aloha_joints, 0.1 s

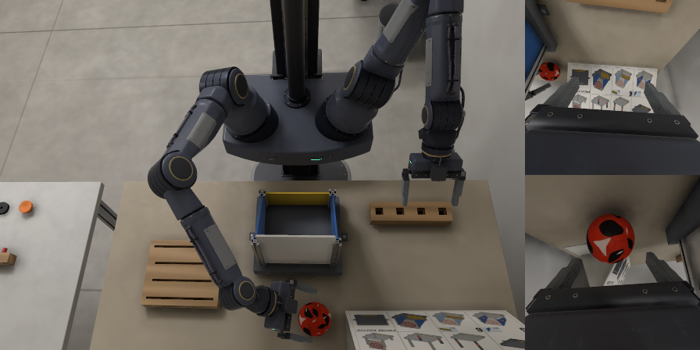R joints 8 72 30 59 -1 46 -83, 640 35 931, 8 74 -67, -99 12 1, 110. L joints -10 -11 -29 133 -29 19 -3, 379 334 1067, 58 0 -82, -1 100 0, 110. Torso joints 574. Base. Camera 821 32 2072, -45 -10 -89, -4 99 -9
[-0.173, -0.194, -0.510, 2.318, -0.498, 0.327, -0.051, 1.00, 0.148, 1.254, 0.527, 1.031, -0.025, 0.804, -1.445, 1.00, 0.574, 0.000, 0.000, 0.000]

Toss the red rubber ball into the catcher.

[-0.173, -0.194, -0.510, 2.318, -0.498, 0.327, -0.051, 1.00, 0.134, 1.335, 0.522, 0.988, -0.033, 0.767, -1.468, 1.00, 0.574, 0.000, 0.000, 0.000]
